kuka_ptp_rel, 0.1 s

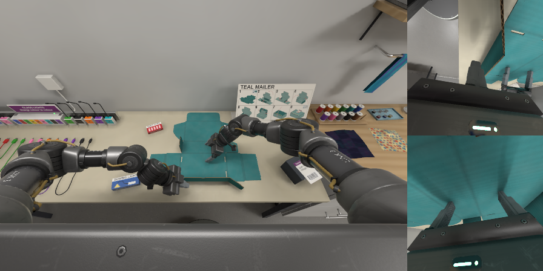R joints 60 10 -101 54 -39 8 41, 543 -21 18, 0 50 -86, -100 -1 0, 99. L joints 51 36 -96 117 -41 -31 56, 333 79 88, 4 -50 -87, 100 1 4, 0. Torso joints 939. Base. Head 0 55. Camera 119 -1 784, 57 0 -82, 0 -100 0

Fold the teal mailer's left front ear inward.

R: PTP_REL {A1 -0.01, A2 -0.01, A3 -0.01, A4 -0.11, A5 0.01, A6 0.10, A7 -0.05}
R: GRIP(100.0)
L: PTP_REL {A1 -2.01, A2 2.90, A3 -0.01, A4 0.47, A5 3.10, A6 -0.23, A7 -4.96}
